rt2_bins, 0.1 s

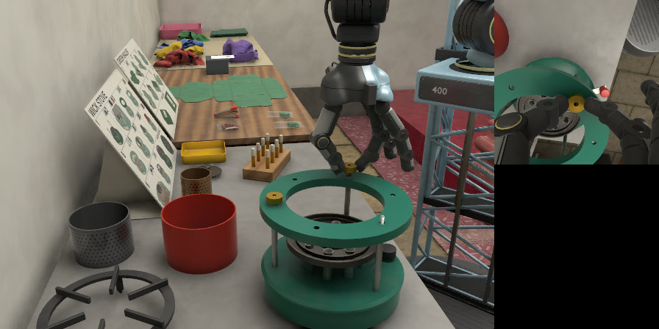R 607 -30 207, 0 0 -100, -83 56 0, 19, tips 0 -23 175, 30 94 177, 0 19 177, -30 94 176. Base. Camera 1301 381 540, -66 -64 -39, -68 73 -3

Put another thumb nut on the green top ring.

0 128 128 126 128 128 128 248 128 128 128 128 128 128 128 128 128 128 128 128 128 128 128
